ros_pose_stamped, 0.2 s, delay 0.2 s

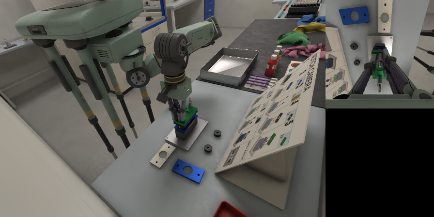R 510 -152 129, 0 0 -100, -99 14 0, 14. Base. Camera 722 -529 532, -46 62 -64, 86 48 -16
pose: {position: {x: 0.5100, y: -0.1522, z: 0.1289}, orientation: {x: -0.656, y: 0.755, z: -0.001, w: 0.000}}
gripper: {position: 0.0138}
base: {forward: 0.0000, left: 0.0000, turn_left: 0.000}

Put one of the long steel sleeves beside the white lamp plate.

pose: {position: {x: 0.5100, y: -0.1522, z: 0.1400}, orientation: {x: -0.656, y: 0.755, z: -0.001, w: 0.000}}
gripper: {position: 0.0092}
base: {forward: -0.0001, left: 0.0000, turn_left: 0.000}
